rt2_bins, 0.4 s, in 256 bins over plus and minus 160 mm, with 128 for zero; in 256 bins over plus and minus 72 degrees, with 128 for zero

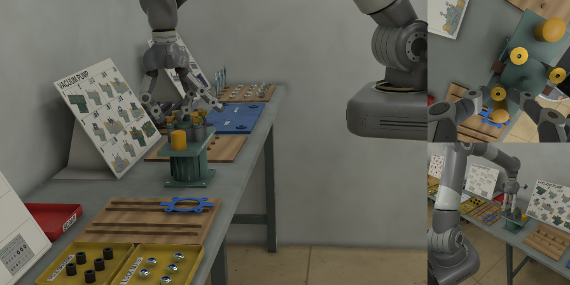R 589 205 186, 0 0 -100, -80 -59 0, 24, tips 0 -25 176, 30 124 158, 0 22 178, -30 121 160. Base. Camera -160 1557 541, 41 -87 -27, -91 -41 -6

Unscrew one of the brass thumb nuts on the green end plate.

0 128 128 128 128 128 96 245 128 129 127 128 123 132 128 125 126 128 125 130 128 128 128
